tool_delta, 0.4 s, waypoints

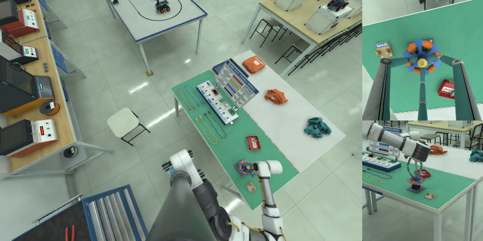R 551 1078 4, 0 100 0, 18 0 98, 34, tips 0 -23 199, 21 12 199, -20 12 199. Base. Camera 1184, 0 93 36, 100 0 0

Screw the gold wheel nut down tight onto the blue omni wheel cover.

R500499500500500382501t500501500i500500500m500500500 B500500500
